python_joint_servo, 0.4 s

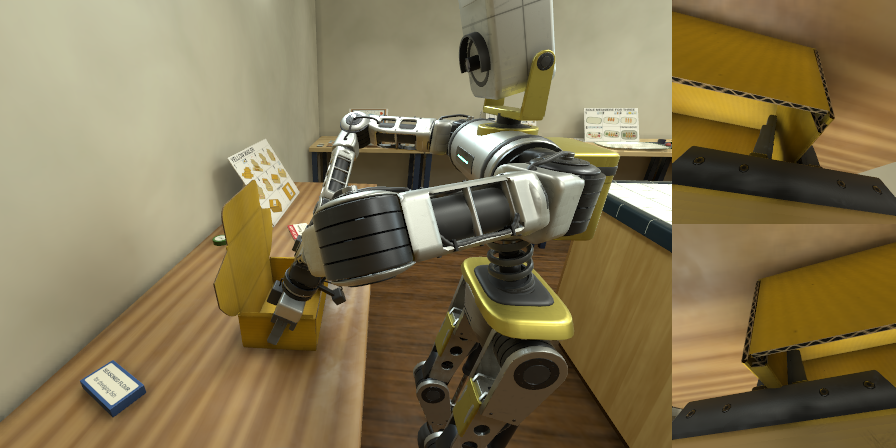R joints 95 21 -127 101 -123 54 -83, 480 -86 25, 41 1 -91, -1 100 0, 9. L joints 93 34 -123 107 -127 55 -90, 481 143 36, 43 -1 -90, 0 100 -1, 22. Torso joints 467. Base. Camera 302 670 517, 9 -91 -40, -100 -9 -1
right.servo_j([1.651, 0.369, -2.210, 1.770, -2.141, 0.941, -1.449])
right.gripper.move(0.009)
left.servo_j([1.623, 0.598, -2.148, 1.865, -2.216, 0.967, -1.569])
left.gripper.move(0.022)
torso.move(0.467)
base.move(0.000, 0.000, 0.000)

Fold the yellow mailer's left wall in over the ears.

right.servo_j([1.641, 0.368, -2.216, 1.763, -2.164, 0.939, -1.433])
right.gripper.move(0.007)
left.servo_j([1.621, 0.615, -2.156, 1.858, -2.219, 0.961, -1.580])
left.gripper.move(0.009)
